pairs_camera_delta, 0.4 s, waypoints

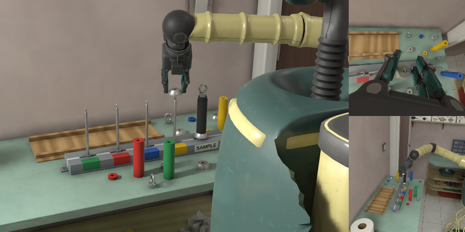R 2 -98 1527, -4 58 81, 100 -1 5, 39. Base. Camera 709, 2 -92 -38

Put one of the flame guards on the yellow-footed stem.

position x=+0 y=+86 z=+35 rotation rx=+0.0 ry=-0.5 rz=-0.1 grip=-3 | base forward=+0 left=+0 turn_left=+0.0
